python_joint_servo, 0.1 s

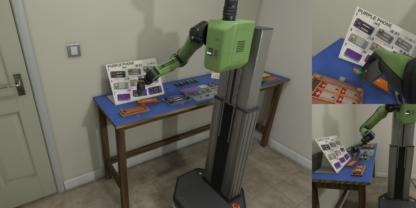R joints -24 48 119 -98 120, 315 -470 107, 19 -13 -97, -13 -99 11, 4, tips 16 34 124, 15 60 126, 7 45 63, -11 43 56. Torso joints 816. Base. Camera 955 815 722, -47 -77 -44, -86 51 1
arm.servo_j([-0.412, 0.842, 2.075, -1.715, 2.100])
arm.gripper.move(0.004)
arm.move_thumb(0.016, 0.034, 0.124)
arm.move_index(0.015, 0.060, 0.126)
arm.move_middle(0.007, 0.045, 0.063)
arm.move_ring(-0.011, 0.043, 0.056)
torso.move(0.816)
base.move(0.000, 0.000, 0.000)

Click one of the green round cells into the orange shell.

arm.servo_j([-0.414, 0.843, 2.077, -1.714, 2.102])
arm.gripper.move(0.000)
arm.move_thumb(0.017, 0.045, 0.121)
arm.move_index(0.017, 0.050, 0.122)
base.move(0.000, 0.000, 0.065)
